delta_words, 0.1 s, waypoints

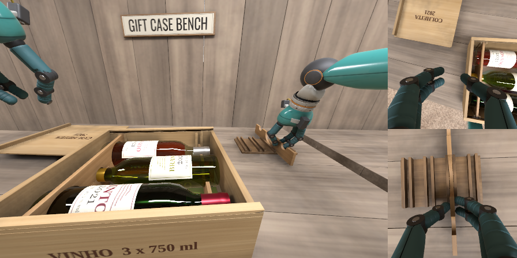R 305 207 414, 2 94 34, 100 0 -5, 7, tips 0 -12 145, 12 12 147, -12 13 146. L -311 24 250, -16 93 32, 98 13 12, 30, tips 0 24 145, 12 -23 147, -12 -23 147. Base. Head 5 21. Camera 255, 0 35 94, 100 0 0

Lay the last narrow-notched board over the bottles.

R close 7t500502500i500496500m500495500 L down 1 away 1 tipaway 0 open 1t500500500i500500500m500500500 B500500500 E501500
